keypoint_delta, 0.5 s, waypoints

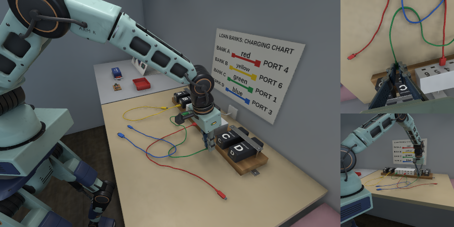R 135 452 451, 22 97 11, -41 -1 91, 11. Base. Camera 1368, -1 56 83, 100 3 0

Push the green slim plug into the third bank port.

R512498505495501510505501489
